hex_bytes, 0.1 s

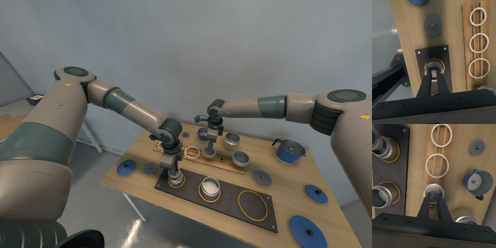R 136 547 455, 0 100 0, 31 0 95, 19. L -56 546 314, 0 100 0, 31 0 95, 16. Base. Camera 641, 0 63 77, 100 0 0

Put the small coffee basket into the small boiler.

803801813800800800D907F77FE7FF800800800D9F800800800
